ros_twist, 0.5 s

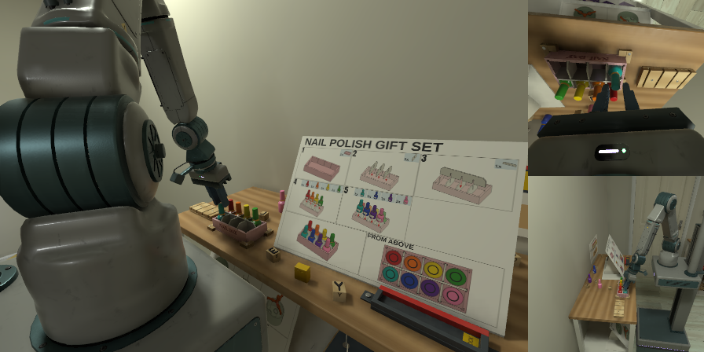R 383 279 86, 33 7 -94, -20 98 0, 24. Base. Camera 19 -290 341, 67 69 -27, 71 -70 -6

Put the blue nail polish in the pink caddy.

twist: {linear: {x: 0.115, y: -0.055, z: 0.050}, angular: {x: 0.00, y: 0.00, z: -0.43}}
gripper: {position: 0.042}
cmd_vel: {linear: {x: 0.000, y: 0.000}, angular: {z: 0.000}}
